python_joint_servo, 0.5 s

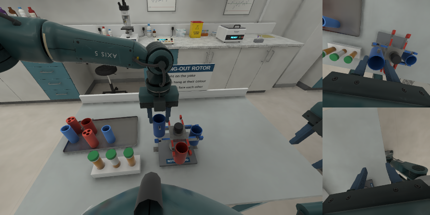R joints 103 104 -81 137 -76 106 -55, 240 -384 233, 0 0 -100, -100 -1 0, 53. L joints 113 11 -106 97 -69 77 -99, 402 -18 207, 0 0 -100, 1 -100 0, 45. Torso joints 446. Base. Camera 112 -6 521, 74 -5 -67, -7 -100 0
right.servo_j([1.792, 1.813, -1.415, 2.400, -1.326, 1.857, -0.958])
right.gripper.move(0.053)
left.servo_j([1.967, 0.190, -1.844, 1.696, -1.200, 1.345, -1.723])
left.gripper.move(0.045)
torso.move(0.446)
base.move(0.000, 0.000, 0.000)

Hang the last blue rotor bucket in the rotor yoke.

left.servo_j([1.852, 0.168, -1.929, 1.710, -1.325, 1.237, -1.682])
left.gripper.move(0.039)
